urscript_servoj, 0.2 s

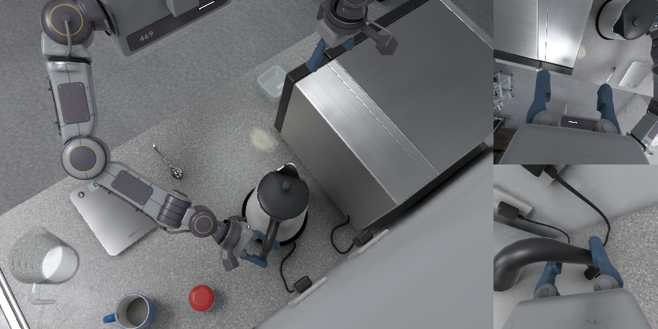R joints 60 31 97 64 3 3 106, 606 -116 130, 77 51 -39, 26 -81 -53, 39. L joints 155 0 34 74 71 -75 -39, 399 145 459, 0 0 -100, 0 -100 0, 72. Torso joints 655. Base. Camera 668 -270 1077, -27 24 -93, 58 81 4
servoj([1.0466, 0.5404, 1.6854, 1.1247, 0.0571, 0.0506, 1.8507]) # right
rq_move(118) # right
servoj([2.7082, 0.0048, 0.5953, 1.2909, 1.2436, -1.3156, -0.6835]) # left
rq_move(0) # left
set_torso([0.655])
set_base([0.000, 0.000, 0.0000])

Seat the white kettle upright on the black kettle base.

servoj([1.0446, 0.5379, 1.6918, 1.1172, 0.0671, 0.0374, 1.8681]) # right
rq_move(29) # right
servoj([2.7086, 0.0031, 0.5934, 1.2890, 1.2430, -1.3180, -0.6845]) # left
set_base([0.000, 0.000, 0.0001])
